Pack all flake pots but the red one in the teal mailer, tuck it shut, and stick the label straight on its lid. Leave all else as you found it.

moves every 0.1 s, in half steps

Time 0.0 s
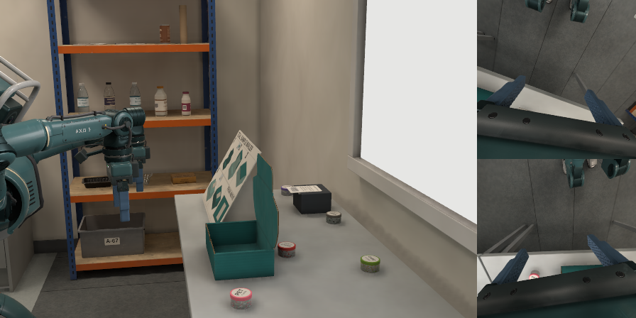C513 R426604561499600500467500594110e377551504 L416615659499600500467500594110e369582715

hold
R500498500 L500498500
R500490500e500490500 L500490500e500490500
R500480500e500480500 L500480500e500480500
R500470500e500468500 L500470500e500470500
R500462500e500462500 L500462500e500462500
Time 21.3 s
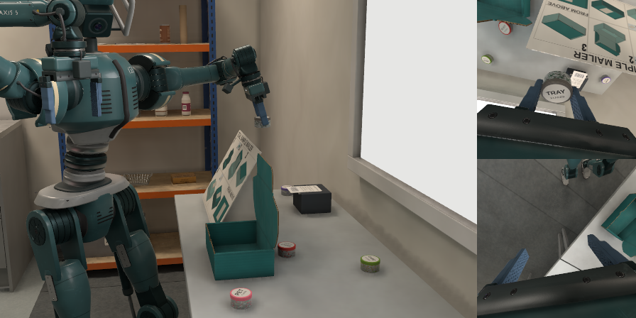C513 R410543535499600500557500582110e335490541 L517568677527596504484500599050e484531746

B478522500
B484517500
B489511500
B495505500
hold
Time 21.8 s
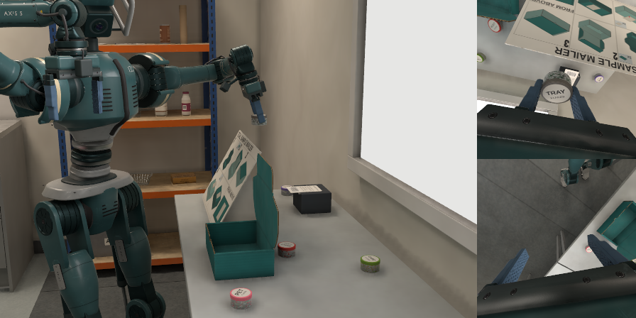C513 R407543546500600500557500582110e333490552 L514568688527596504484500599050e482531757

hold
hold
hold
hold
hold
hold
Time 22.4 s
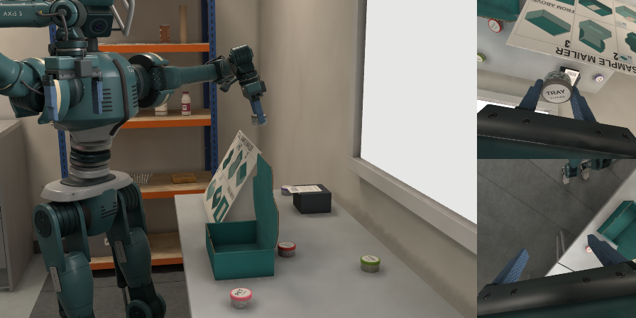C513 R408543546499600500557500582110e333490552 L515568687527596504484500599050e482531757

L490500488
L475502474
L457504452
L443506432
L437510419
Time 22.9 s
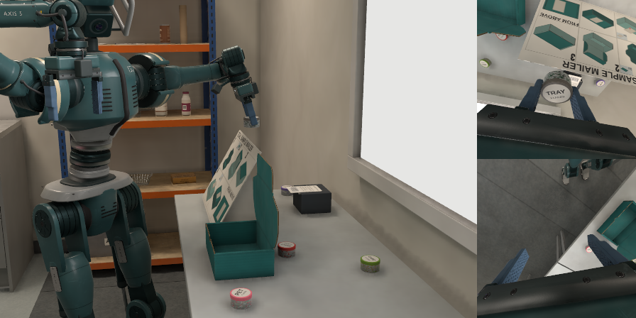C513 R408543546499600500557500582110e333490552 L506569678528596505484500599050e488530750

L436516413
L442524410e549486404
L448530407
L460538408
L470548409
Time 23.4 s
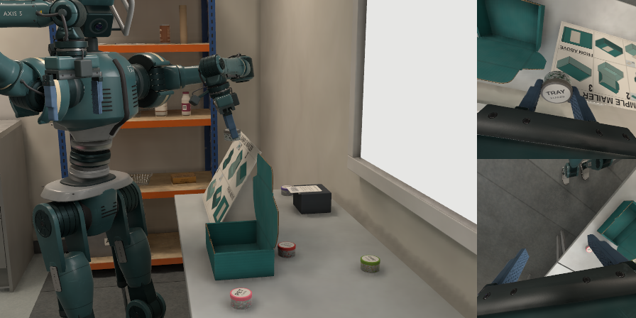C513 R408543546499600500557500582110e333490552 L492576654528596505484499599050e500528723

L482558411
L494564415499502501500
L505574422
L512582429
L521588437
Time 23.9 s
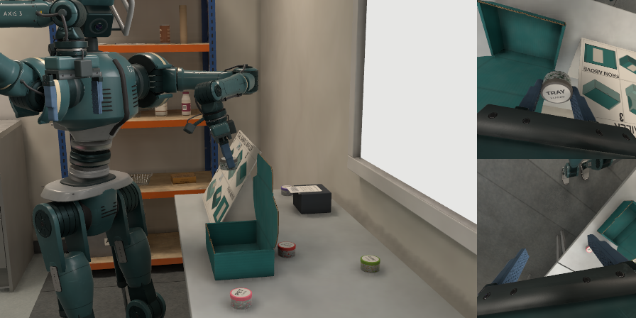C513 R408543546499600500557500582110e333490552 L490592634527596505485499599050e503537700

L525592447
L528596458
L531598466
L533598473
L531592482
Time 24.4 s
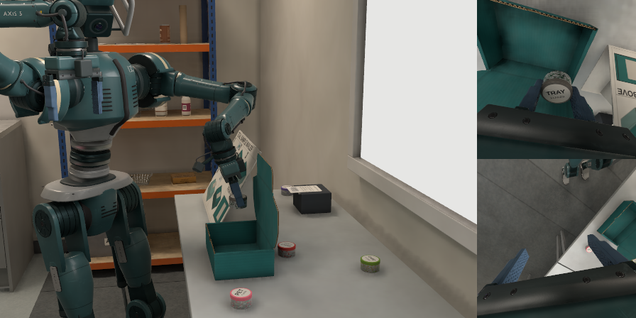C513 R408543546499600500557500582110e333490552 L497619621527596505484499599050e500549690

L527572489
L520544497
L511522500
hold
hold
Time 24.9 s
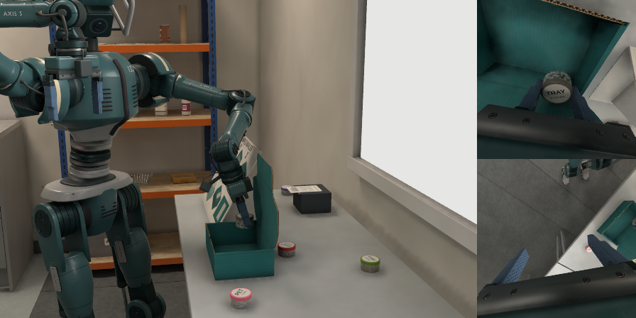C513 R408543546499600500557500582110e333490552 L501631619527596504485500599050e499554688

hold
L503508500
L504520498
L507536498
L510548498
L508556500
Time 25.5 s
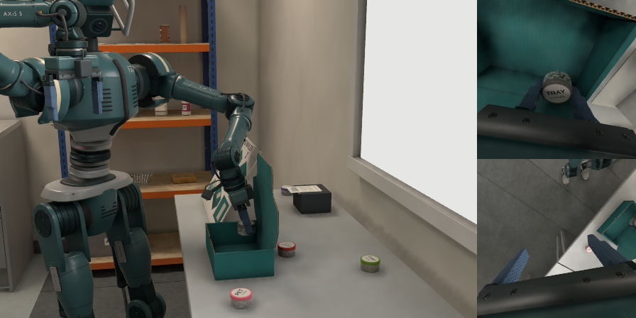C513 R408543546499600500557500582110e333490552 L502638619527596505485500599050e498558687

L507556498
L504548498
L501540499
L501528499
L500518500500502500516
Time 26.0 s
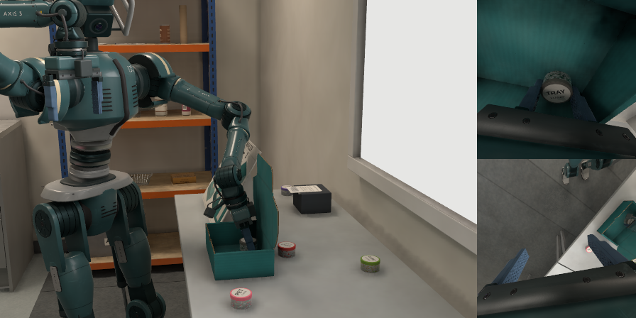C513 R408543546499600500557500582110e333490552 L503650619527596504485500599050e495564684

L500508500
hold
hold
hold
hold
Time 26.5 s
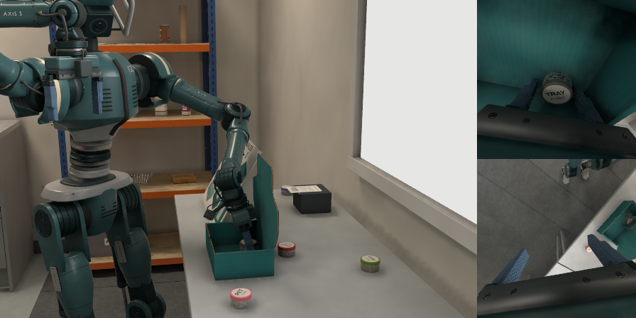C513 R408543546499600500557500582110e333490552 L503651619527596504485500599066e495564684

L500486500
L497468500
L494444500
L490426499500498500500
L486410500
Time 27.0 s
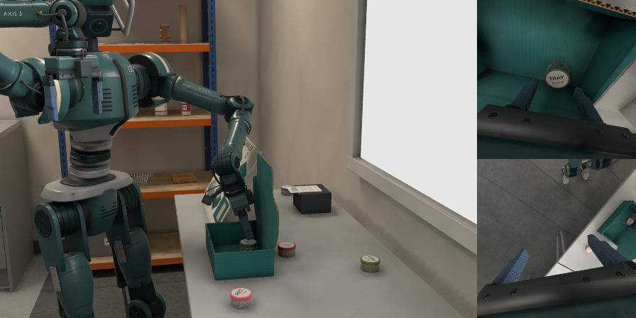C513 R408543546499600500557500582110e333490552 L502637619527596504485500599066e497559686

L477402504500496500500
L472398509499496501500
L471396514500496503500e515444514
L474396522500494503500
L478396529501494501519
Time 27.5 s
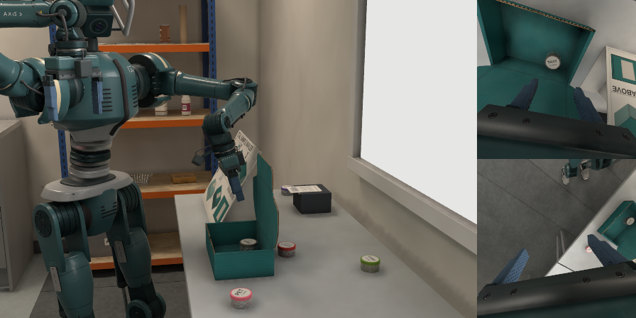C513 R408543546499600500557500582110e333490552 L495610623526596504481501598066e501545691

L484400537501494501500
L489402544500496503500
L495406555500496503500
L502414565500494503500
L512422575501494501500
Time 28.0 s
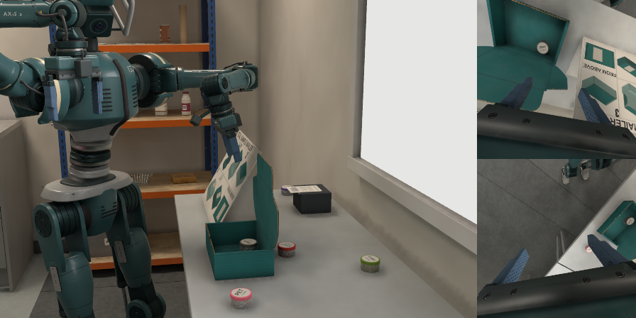C513 R408543546499600500557500582110e333490552 L493587635525597505477501597085e503533705

L521430580501494501500
L531442587
L538452591500496503500
L544464593500494503500
L550472596500494503500
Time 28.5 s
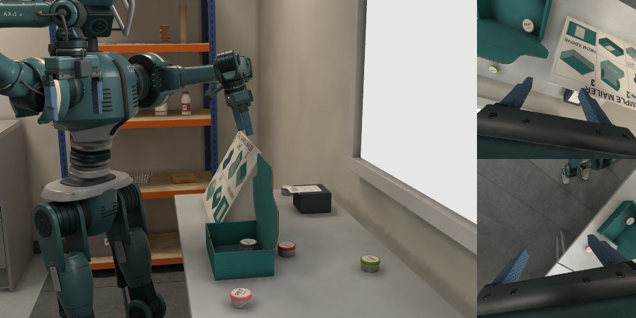C513 R408543546499600500557500582110e333490552 L502572658523597505473501596085e498529729

L553480596501494501500
L555484596
L558490593500496500500
L559496592500494500500
L561500593501494501500
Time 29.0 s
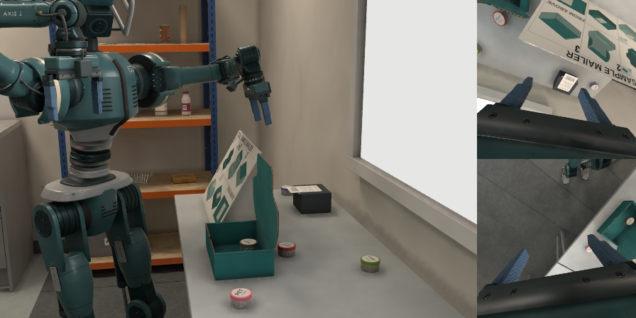C513 R408543546500600500557500582110e333490552 L518569685521597506469501595085e486531751

L560502594501494501500
L557506594
L555510593500496500500
L554516595500494500500
L550520596501494501500
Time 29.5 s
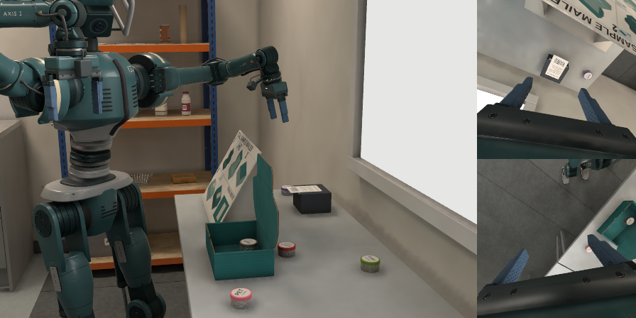C513 R408543546500600500557500582110e333490552 L533571710520598507464501593085e476534763

L546528598501494501500
L541534596500496500500
L534542595500496500500
L526548593500496500500
Re500500500 L518558589500494500500e474508516
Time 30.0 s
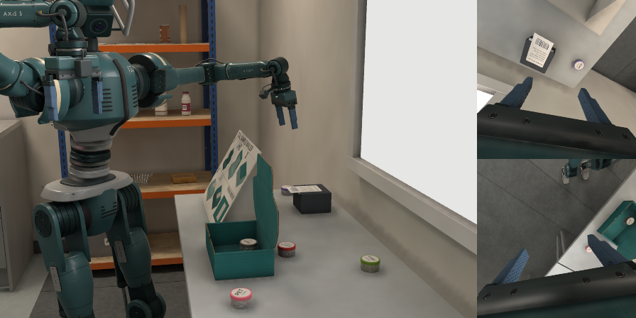C513 R408543546499600500557500582110e333490552 L542582736518598507461500592085e467534769

L511566585499494501500e475510515
L508574579499496501500
L502582574501496501500
L499586565501496501500
L500592558500496500500
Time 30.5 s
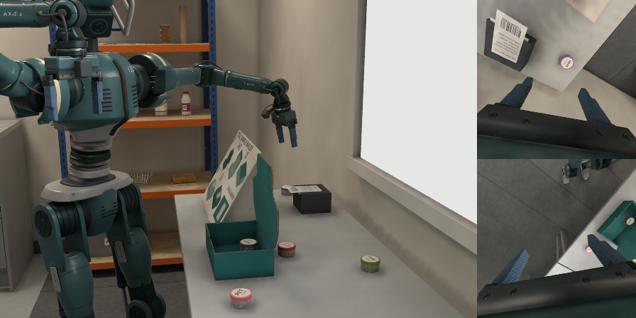C513 R408543546499600500557500582110e333490552 L544604756516598508457500590085e463535772

L500596547500494500500
L500600538
L498600528500496500500
L498592520499496501500
L499570513
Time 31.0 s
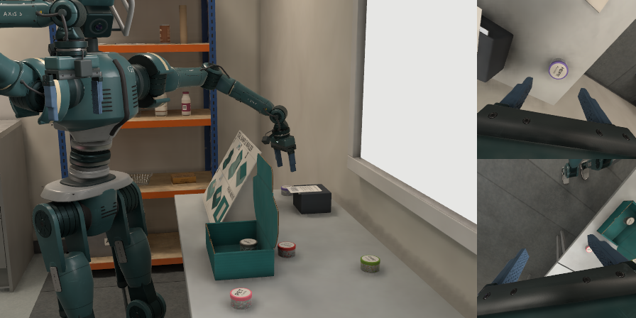C513 R408543546499600500557500582110e333490552 L543629764515599508453500588085e469537768

L500546506500498500500
L500522503
hold
L500500500
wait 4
L500500497
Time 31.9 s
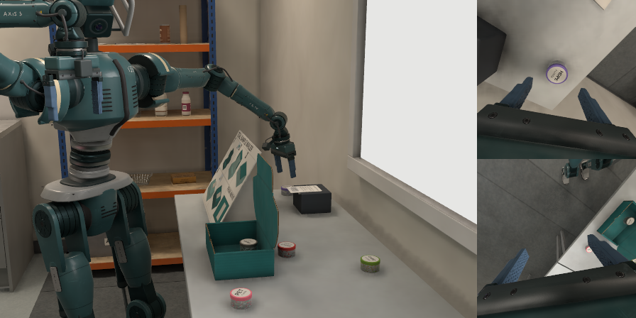C513 R408543546499600500557500582110e333490552 L544634765515599508452500588085e472538766

hold
hold
hold
L501508501
L503520503
L503534503
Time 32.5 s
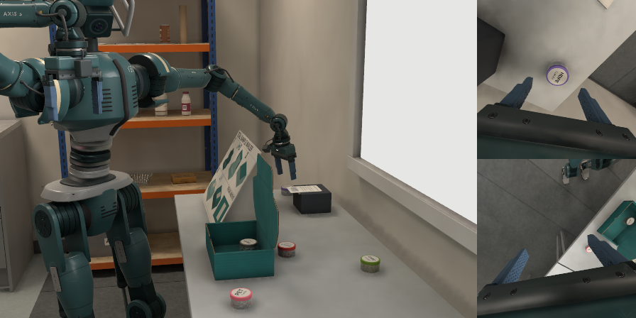C513 R407543546499600500557500582110e333490552 L544636764515599508452500588085e473539765

L504544504
L506550503
L506550503
L503542500e525516474
L501534501
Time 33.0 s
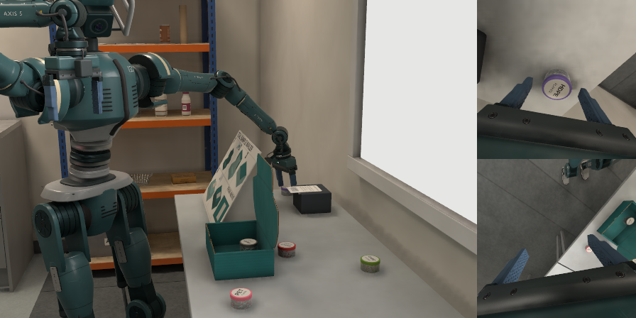C513 R408543546500600500557500582110e333490552 L545649765515599508452500588085e480544758

L503522500
L499516501
hold
L500502500
hold
L500500500500500500460
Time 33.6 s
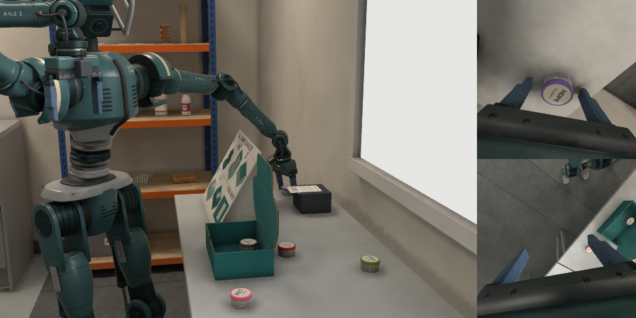C513 R408543546499600500557500582110e333490552 L545652765515599508452500588085e482546756

L501500501500500500460
L500500500500500500460
L500500500
hold
hold
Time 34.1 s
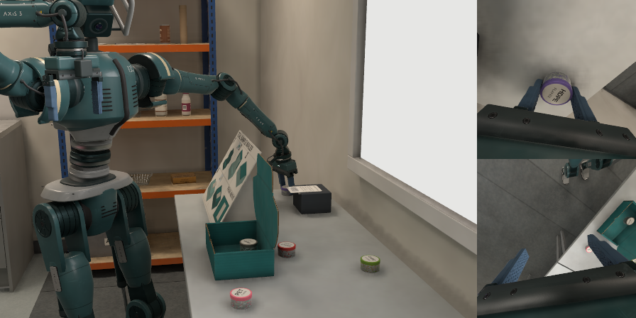C513 R408543546499600500557500582110e333490552 L545652765515599508452500588051e482546756

hold
hold
hold
L500500500500500500490
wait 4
L499484499
L497464497500502500500
L498436496
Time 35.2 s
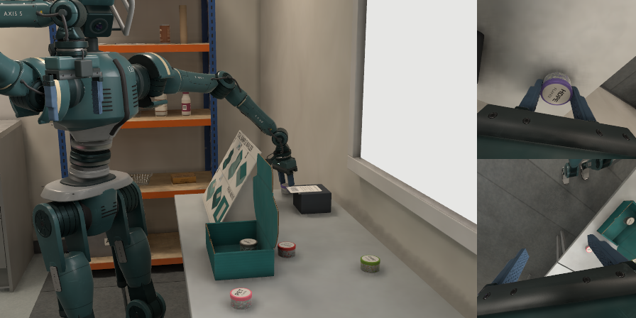C513 R408543546499600500557500582110e333490552 L545648765515599508453500588050e480543758

L498412490500504500500
L500398486
L498394482500504500500
L498392476499504501500
L498392473499504501500
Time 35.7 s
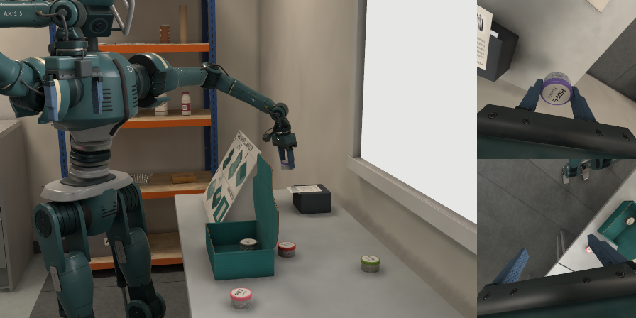C513 R408543546499600500557500582110e333490552 L545622761516598507456500590050e468536769

L499394466500504500500e475498515
L497398459500504500500e480502509
L498400449499504501500e494502503
L498406443500504503500e507500496
L498412432501506501500
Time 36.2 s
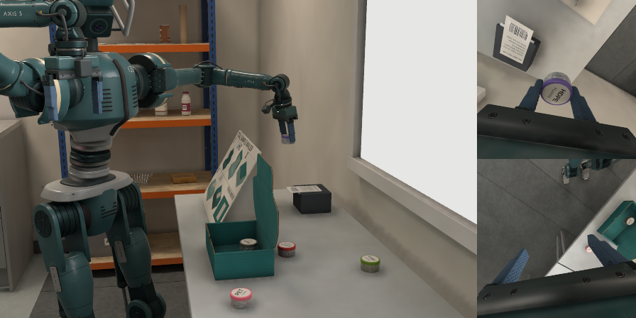C513 R408543546499600500557500582110e333490552 L544594749516599507459500591050e464536771

L495418427
L489426418500504500500
L483436413499504501500
L474444407499506501500
L467452406
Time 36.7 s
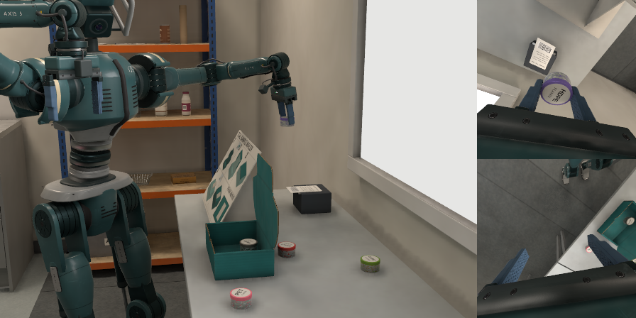C513 R408543546499600500557500582110e333490552 L541577730516599507463500593050e470535767

L460460405500504500500
L456468404500504500500
L450476404499506501500
L446482405499506501500
L443488406e531486466
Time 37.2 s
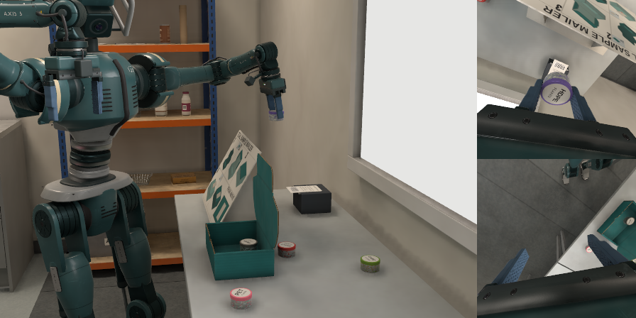C513 R408543546499600500557500582110e333490552 L528567702516598506467500595050e479533760

L440492406499504501500e536482462
L439494407499506501500e537482458
L439500407
L439502407500504500500
L438506406499506501500
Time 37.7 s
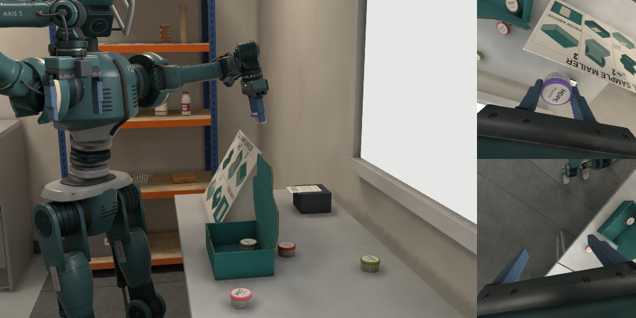C513 R408543546499600500557500582110e333490552 L511566677516598506471499596050e490528747

L439512407
L442516407497504500500
L446522405499506499500e535490410
L449528405e531492403
L455538408499504501500e524498404
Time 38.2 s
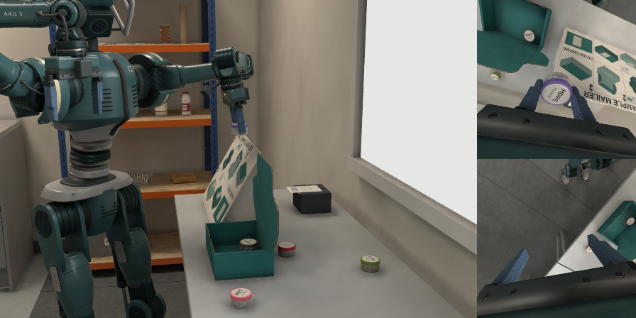C513 R408543546499600500557500582110e333490552 L496571652517598505475500597050e500526724

L460548411499504501500
L469560416500506500500
L476570420500506500500
L485578425
L489586432497504500500
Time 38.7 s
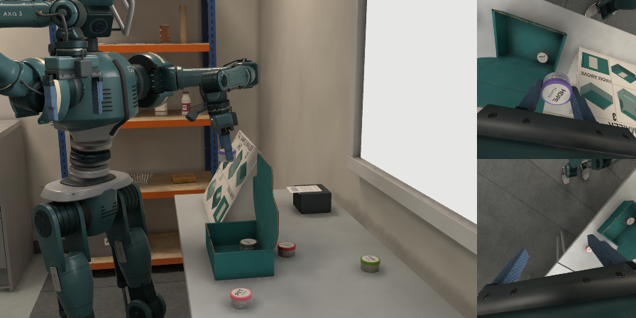C513 R408543546499600500557500582110e333490552 L488588630516599504478499598050e503532700

L494594439499506499500
L500596445499506499500
L503600450
L504602457500504500500
L506600464500506500500
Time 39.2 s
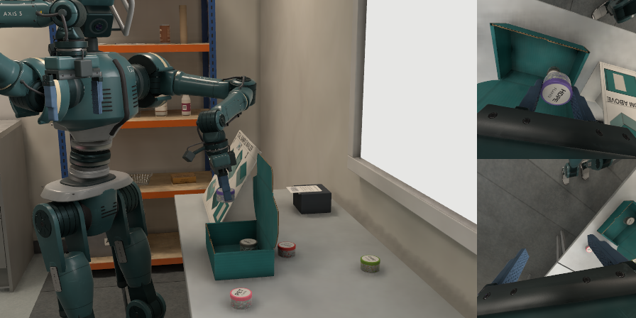C513 R408543546499600500557500582110e333490552 L487614615517599504482499598050e500545685

L507594469499506499500
L509574478
L507548487
L504524496
L503506500500502500500
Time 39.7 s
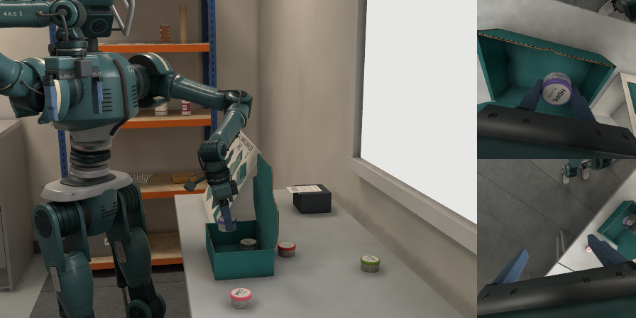C513 R408543546499600500557500582110e333490552 L488630610517598503485500599050e496554679

hold
hold
L501508501
L504520504
L507536507
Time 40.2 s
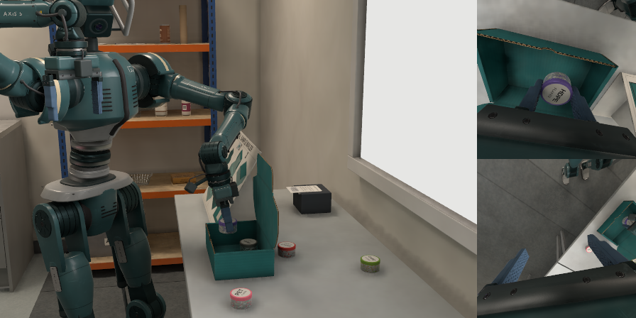C513 R408543546499600500557500582110e333490552 L488632610517599503485500599050e496555679

L509548508
L504556507
L503556506500502500500
L503548503
L503540503
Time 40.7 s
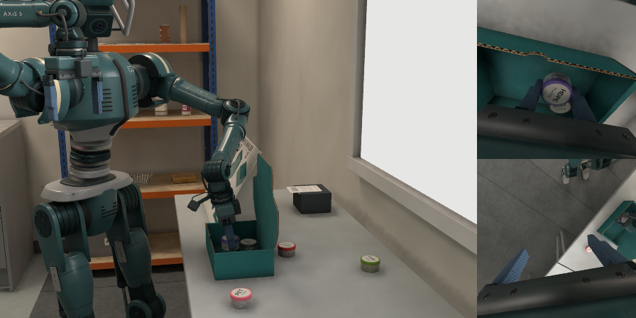C513 R408543546499600500557500582110e333490552 L490646612517599503486500599050e494561679

L501528501
L501518501499500499516
L500508500
L500502500500500500500
L500500500
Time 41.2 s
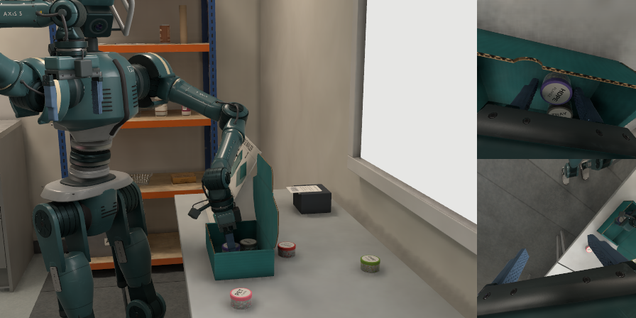C513 R408543546499600500557500582110e333490552 L490650612517598502486500599066e493564678

hold
hold
hold
L499486499
L497470500
L497446500500502500500
